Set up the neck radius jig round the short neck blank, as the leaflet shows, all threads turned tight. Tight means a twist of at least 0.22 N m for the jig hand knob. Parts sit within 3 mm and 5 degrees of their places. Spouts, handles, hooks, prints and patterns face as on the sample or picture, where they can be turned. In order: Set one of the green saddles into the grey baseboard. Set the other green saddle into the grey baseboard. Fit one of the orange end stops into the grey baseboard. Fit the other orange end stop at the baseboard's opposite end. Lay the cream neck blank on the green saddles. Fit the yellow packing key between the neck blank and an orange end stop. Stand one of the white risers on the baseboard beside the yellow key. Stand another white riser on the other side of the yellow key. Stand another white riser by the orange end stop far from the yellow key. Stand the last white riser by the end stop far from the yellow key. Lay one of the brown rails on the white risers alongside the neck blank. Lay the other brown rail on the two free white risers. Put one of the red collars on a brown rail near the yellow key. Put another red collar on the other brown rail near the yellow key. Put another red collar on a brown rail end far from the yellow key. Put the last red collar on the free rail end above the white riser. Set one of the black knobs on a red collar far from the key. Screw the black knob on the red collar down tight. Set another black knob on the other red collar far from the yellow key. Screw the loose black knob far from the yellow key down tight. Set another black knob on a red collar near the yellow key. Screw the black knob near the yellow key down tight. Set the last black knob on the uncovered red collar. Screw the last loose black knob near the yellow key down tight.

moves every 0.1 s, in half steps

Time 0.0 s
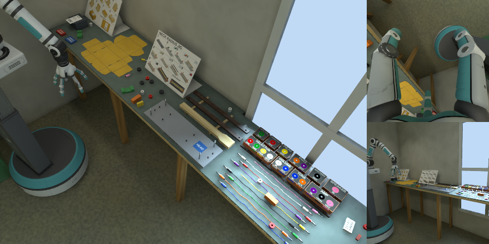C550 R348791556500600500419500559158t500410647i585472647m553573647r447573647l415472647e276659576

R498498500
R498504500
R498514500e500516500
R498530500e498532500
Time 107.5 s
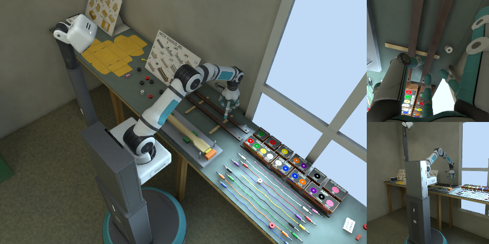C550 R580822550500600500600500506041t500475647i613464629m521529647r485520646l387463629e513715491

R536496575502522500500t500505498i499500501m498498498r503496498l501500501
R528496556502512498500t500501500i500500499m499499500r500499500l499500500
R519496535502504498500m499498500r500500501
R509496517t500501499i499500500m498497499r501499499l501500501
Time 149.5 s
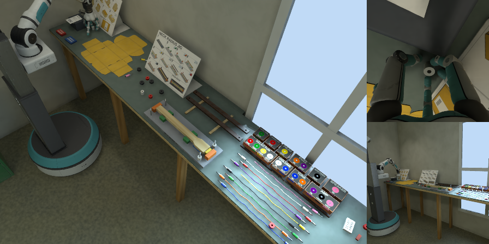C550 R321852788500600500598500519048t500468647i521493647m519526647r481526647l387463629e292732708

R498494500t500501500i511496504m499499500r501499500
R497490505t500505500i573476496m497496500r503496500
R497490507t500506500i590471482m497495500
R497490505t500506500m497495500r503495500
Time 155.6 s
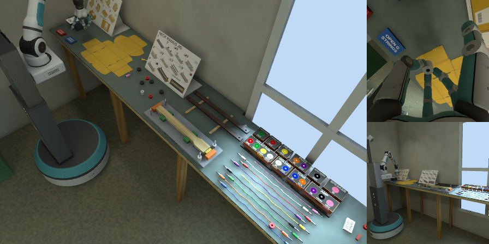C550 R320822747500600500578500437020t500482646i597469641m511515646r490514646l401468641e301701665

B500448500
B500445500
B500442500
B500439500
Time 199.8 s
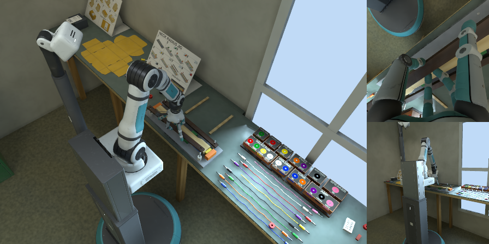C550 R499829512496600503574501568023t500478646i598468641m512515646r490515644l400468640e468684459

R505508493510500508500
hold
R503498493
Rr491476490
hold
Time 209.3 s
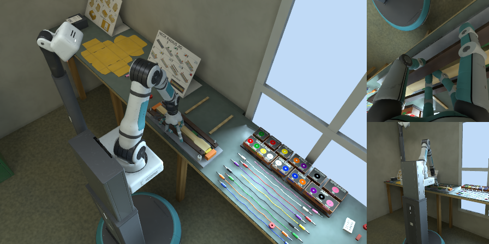C550 R498836512507600495573499569023t500479646i593470643m509517646r491517646l407470643e469687467

R499496496
Ri498501501l501500500
Rr505477487l502501501
hold
Rm495477487
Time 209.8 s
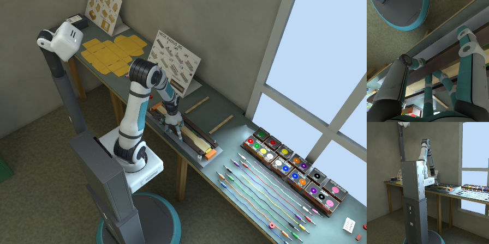C550 R498836511507600495573498568023t500479646i590471645m509516645r491516646l409471644e469687467

hold
hold
R500494498502500500500
R502492498t500527482m496477488r504477488
R501490496502500502500
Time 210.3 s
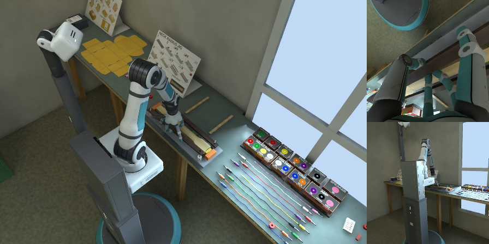C550 R498835511507600496573497568023t500478646i589471645m510516646r490516646l410471645e468687466

R502490498503500504500
R502494498
R501498496m497478488r503477488
hold
Rm498478488r502477488
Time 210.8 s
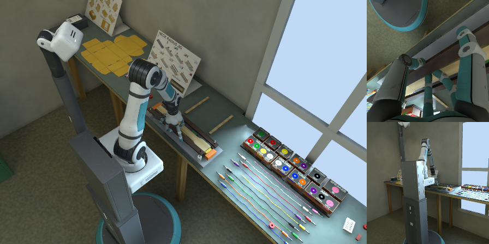C550 R498835511506600497573498568023t500478646i589471645m510516646r490516646l410471645e468686465

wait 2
R500502498m499478489r501478489
R500506498
R500506498
R500506498
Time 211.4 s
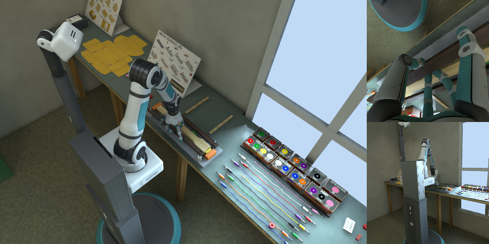C550 R498836511506600497573498568023t500478646i589471645m510515646r490516646l410471645e469687466

Rr500477489
hold
hold
R499504496m500478490r500477489
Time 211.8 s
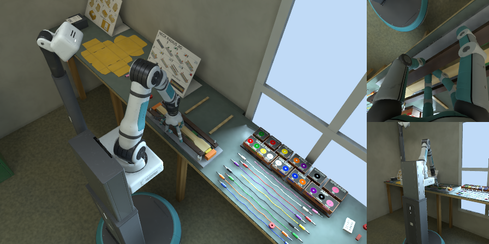C550 R498837511506600497573498568023t500478646i589471645m510515646r490515646l410471645e469687466

R499510496502500500500
R502512498502500502500
R502512498m501478489r499477489
R500510498502500502500
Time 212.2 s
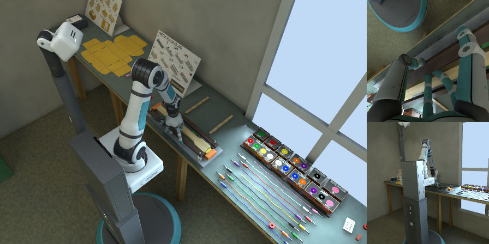C550 R499840511505600498573498568023t500478646i589471645m510515646r490515646l410471645e471688468

R499510496m502478490r498478490
R499506496
hold
hold
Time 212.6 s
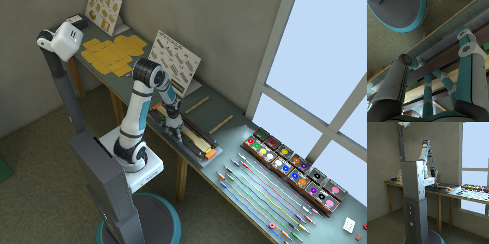C550 R498841511505600499573498568023t500478646i589471645m511515646r490515646l410471645e472689470

hold
R500502498502500502500
R500506498m503478490r497478490
R501508496503500504500
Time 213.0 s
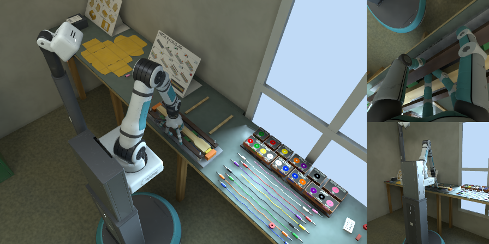C550 R498842512504600500573497568023t500478646i589471645m511515646r490515646l410471645e472690470

R501508496503500504500
R501504496502500502500
hold
Rm504478490r496478490
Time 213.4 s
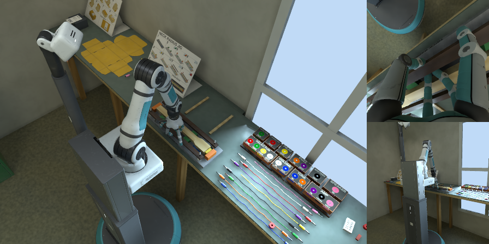C550 R499843511502600501573498568023t500478646i589471645m511515646r489515646l410471645e473690470

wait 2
R500502498t500515492m501489496r499489496
Rt500501500m499500500r501500500
Rt500499500m500501500r500501500
Rm501501500r499501500
Rt500500499m502500500r498500500
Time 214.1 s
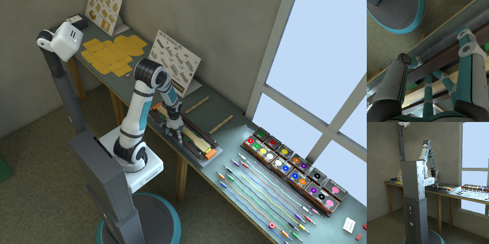C550 R499843511502600501573498568027t500475647i589471645m510517646r490517646l410471645e473690470

Rt500500499m502500500r498500500
Rt500496500i502499499m504504500r496504500l498499499
Rt500494500i512496493m506506500r494507500l488496493
Rt500494500i513496492m506506500r494506500l484495490
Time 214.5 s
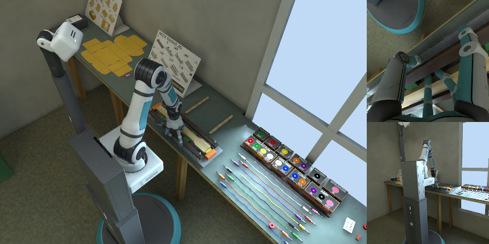C550 R499844511502600501573498568037t500471646i595469642m515521646r485521646l405470642e473690471

Rt500498500i515495490m503504500r497503500l484495489
R500488498t500501500i512496491m501501500l488496491
R500468498t500502500i509497493l491497493
R499444496i507498495
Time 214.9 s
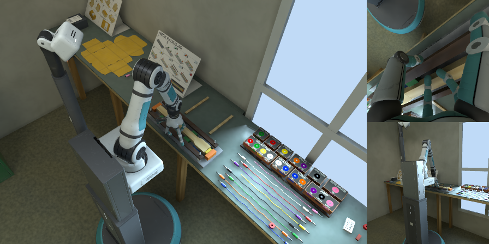C550 R499841512502600501573497568041t500471646i607465633m517523646r483523646l391465633e472689468

R499422496l496498497
R500420498498500502500i503499497
R500438498497500505500
R502462500
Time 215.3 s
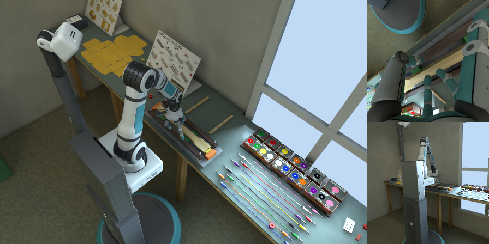C550 R498824511501600500573499568041t500471646i610464632m517523646r483523646l389464631e465683457

R502484498l498500498
Ri502499498
Ri502499498
Rl497499497
Rt500497502i501500499m502503502r498502502l499499499
Rt500483505i496502503m510514505r490514505l505501504
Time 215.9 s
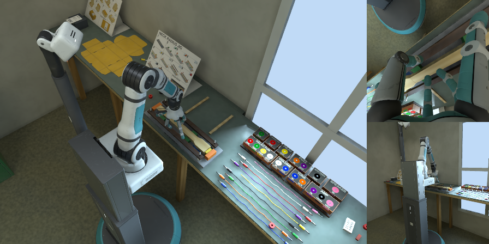C550 R498823511500600500573500568044t500470647i608465634m518524647r482524647l389464631e464682455

Rt500465505i487504509m523532505r477532505l515505511
Rt500449500i481506511m531543500r469543500l523507514
Rt500453496i484505508m528538496r472538496l521507512
Rt500471495
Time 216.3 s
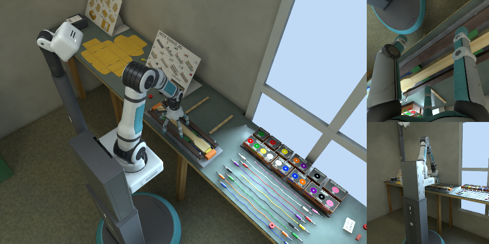C550 R498823511500600500573500568149t500416649i587472648m548566649r452566650l410471645e464682455

Rt500488496r492511496
hold
hold
hold
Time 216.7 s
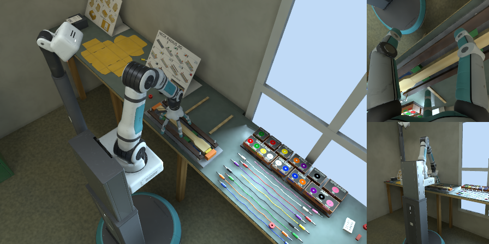C550 R498823511500600500573500568158t500410647i585472647m553572647r447573647l414472646e464682455

R501498486t500508500i497501500m498498500r502497500l504501500
R503496471t500512500i493502500m496495499r504494500l507502500
R503494459t500512500i491503500m494492500r506492500l509503500
R504492453t500509500i490503500m494492500r506492500l510503500
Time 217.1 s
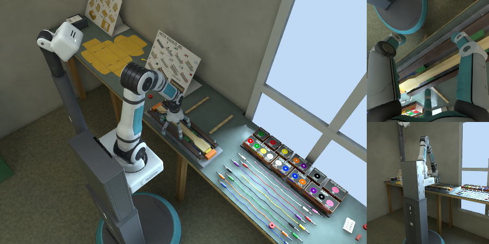C550 R499822505500600500573500568145t500422647i578475647m548566647r452566647l422475647e463681452

R502494457t500506500i490503500m494492500r506492500l510503500
R501496469t500505500i490503500m494491500r506492500l511504500
R501498484t500504500i490503500m494492500r506492500l511504500
Rt500504500i490503500m494492500r506492500l511504500
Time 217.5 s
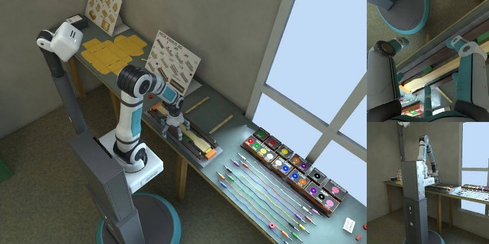C550 R499822500500600500573500568124t500429647i566478647m541556647r459556647l435479647e462680448

Rt500506500i490503500m494492500r506492500l511503500
Rt500507500i490503500m494491500r506492500l511503500
Rt500508500i490504500m494491500r506491500l511503500
Rt500508500i489504500m493491500r507491500l511504500
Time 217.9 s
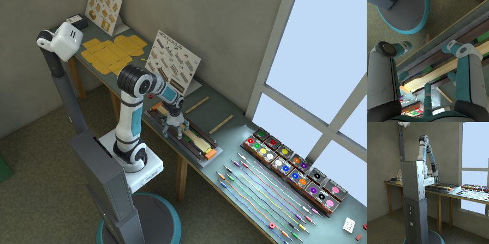C550 R499822500500600500573500568103t500437647i555482647m534547647r466547647l447483647e462680448

Rt500508500i489504500m493491500r507491500l511504500
Rt500508500i489504500m493491500r507491500l511504500
Rt500508500i489504500m493490500r507491500l512504500
Rt500510500i488504500m493490500r507490500l512504500
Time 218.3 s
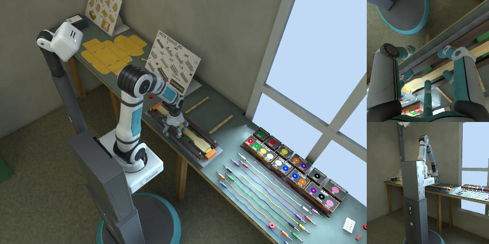C550 R499822500500600500573500568080t500446647i542487647m526536647r473537647l460487647e462680448

Rt500511500i488504500m493490500r507490500l512504500 B500497500
Rt500511500i488503500m493490500r507490500l512504500 B500491500
Rt500511500i494502500r507490500l506502500 B501484500
Rt500511499i494502499m496495499r504495499l505502499 B501478500
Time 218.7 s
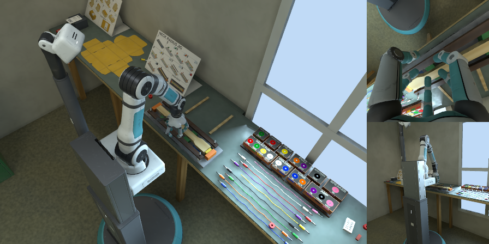C550 R502822496500600500573500568053t500460647i531490647m519526647r481526647l471491647e464680445

Rt500512499i496501499m497496499r503496499 B501471500
Rt500504500i497501499r502497499l503501499 B501465500
Rt500507498i487504495m491488495r509488495l513504495 B502460501
Rt500500501i499500500m499499500r501499500l501500500 B502456501
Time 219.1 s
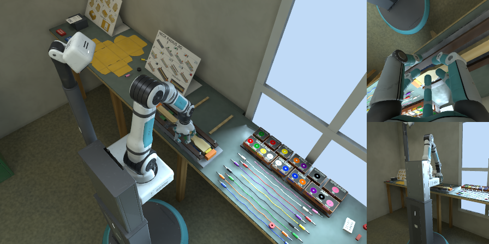C550 R514822485500600500573500568036t500469646i523492645m514519645r487519645l478493645e475680435

Rt500503501l498499501 B502451500
Rt500502501r496505502 B502446500
Rt500508497i490503496m494492496r505493496l509503496 B503442500
Rt500502500i501500501m501501501r499501501l499500501 B503438500
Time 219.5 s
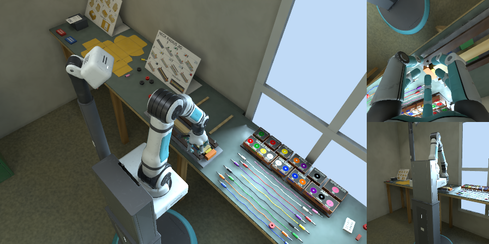C550 R532822468500600500573500568032t500474645i522493645m513518645r487519645l478493645e492680418

B502435501
Ri506498502l494498502 B502433501
Rm502503501r498503501 B503431500
B503430500
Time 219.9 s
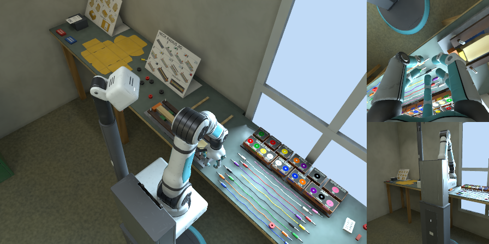C550 R550822449500600500573500569039t500472647i526491646m516522647r484522647l474492646e513680397

B503429501
B503429501
B503429500
B503430500
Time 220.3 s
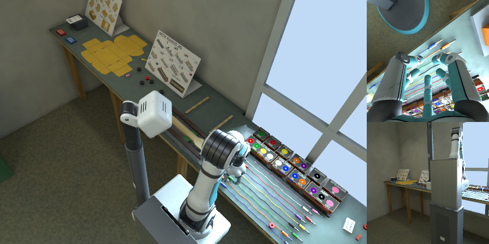C550 R576822424500600500573500569040t500472647i527491646m516523647r484523647l474492646e536680375

B503432500
B503435500
B502437501
B502440501
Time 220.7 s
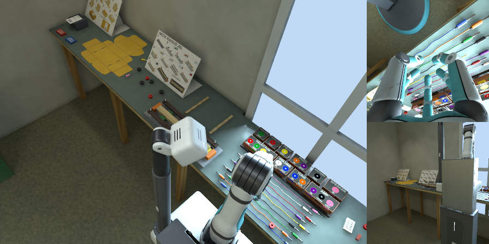C550 R596822404500600500573500569040t500472647i527491646m516523647r484523647l474492646e557680354

B502444500
B502448500
B502452500
B502458500
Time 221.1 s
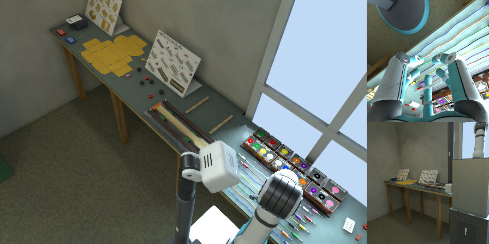C550 R611822390500600500573500569040t500472647i527491646m516523647r484523647l474492646e574680338

B502463500
B501469501
B501475501
B501481500
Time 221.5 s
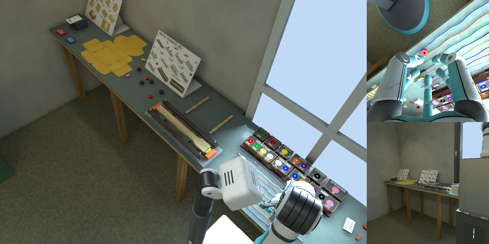C550 R622822379500600500572500569040t500472647i527491646m516523647r484523647l474492646e584680328

B501487500
B500494500
hold
hold
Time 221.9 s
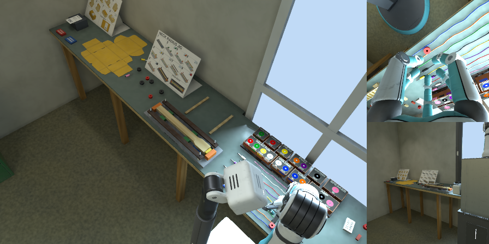C550 R623822377500600500572500569040t500472647i527491646m516523647r484523647l474492646e586680325

hold
hold
R501500496
R503512493
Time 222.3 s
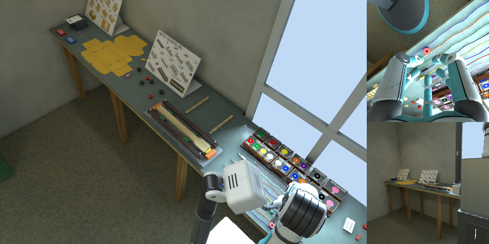C550 R623822377500600500572500569040t500472647i527491646m516523647r484523647l474492646e586680325

R505526493
R505544493
R503560493
R501564496
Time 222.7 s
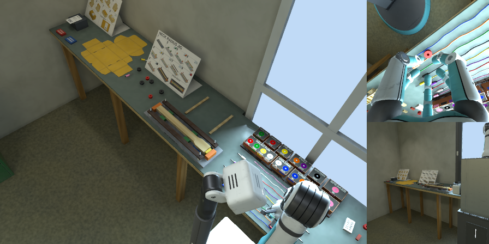C550 R624834376500600500572500569040t500472647i527491646m516523647r484523647l474491646e592683333

R502560498
R502548498
R501532496
R499514496502502500500
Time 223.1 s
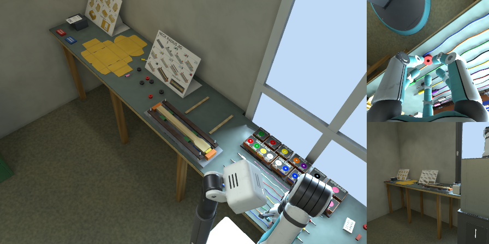C550 R624843376500600500573500569040t500472647i527491646m516523647r484523647l474491646e599688342

hold
R500498498500500500500
hold
hold
